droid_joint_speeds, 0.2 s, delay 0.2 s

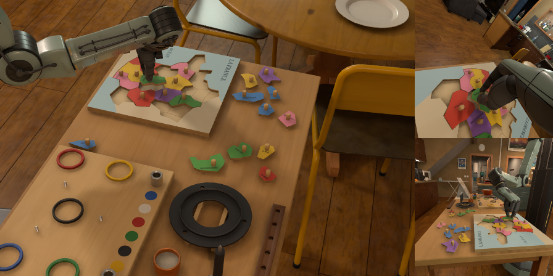R joints -23 17 84 39 -98 -84, 473 309 63, 1 3 -100, -41 91 2, 0, tips 19 42 148, 22 68 150, 8 54 76, -14 52 67. Torso joints 682. Base. Camera 690 -954 1019, -2 73 -68, 100 7 4

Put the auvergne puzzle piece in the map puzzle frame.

[0.00, 0.00, -0.04, 0.00, 0.03, -0.02, 1.00, 0.000, 0.000, 0.000, 0.000, 0.000, 0.000, 0.000, 0.000, 0.000, 0.000, 0.000, 0.000, 0.000, 0.000, 0.000, 0.00]
